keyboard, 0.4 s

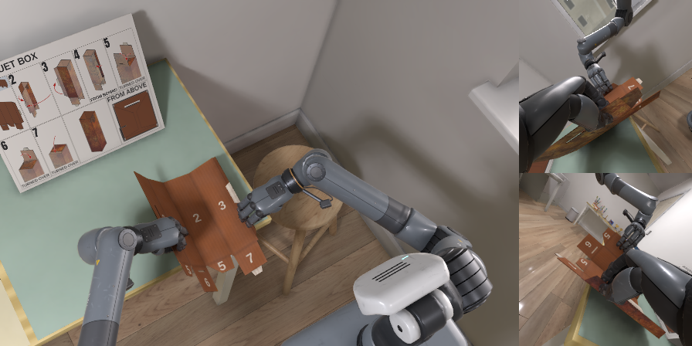R 173 1422 605, -33 93 -12, -80 -35 -49, 0, tips 19 45 121, 24 57 124, 6 57 124, -13 57 123. L -12 1369 506, 30 94 16, -83 34 -44, 0, tips 17 -39 123, 24 -52 124, 6 -52 124, -13 -51 122. Base. Camera 1482, 12 88 46, 99 -13 0

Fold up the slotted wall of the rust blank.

R> r1 l1 L> d33 r8 w18 k7 j14 ring 0 1 -1
